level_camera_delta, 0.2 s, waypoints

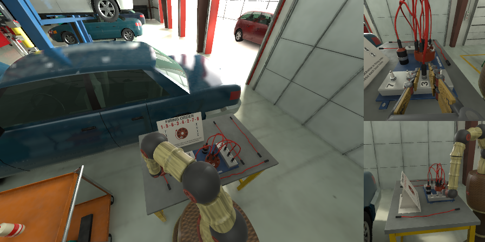R 73 919 414, 90 33 29, 30 0 -95, 26. Base. Camera 1009, 0 71 70, 100 0 0

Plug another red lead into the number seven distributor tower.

R465480491499510505500 B500500500
